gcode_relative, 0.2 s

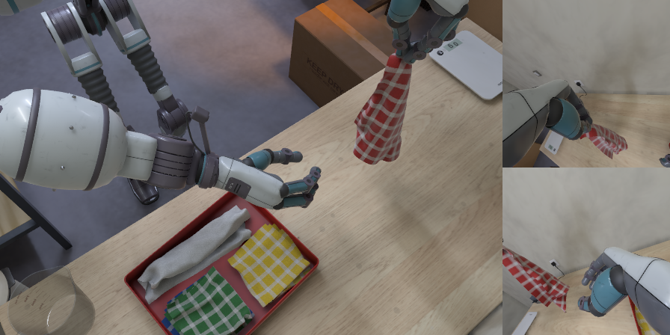R 789 82 1086, -1 91 -40, 100 0 -1, 26, tips 21 35 153, 30 81 155, 6 81 155. L 811 242 1309, 1 -1 -100, -75 -66 0, 0, tips 19 -52 152, 28 -62 154, 6 -65 154. Base. Camera 1067 -233 1790, -41 29 -87, 58 81 0

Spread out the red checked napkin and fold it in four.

T1 G91 G1 X0.4 Y5.5 Z-0.2 A0.0 B0.0 C0.0 S25.7
T2 G91 G1 X1.6 Y1.9 Z0.2 A0.3 B-0.2 C6.5 S0.0
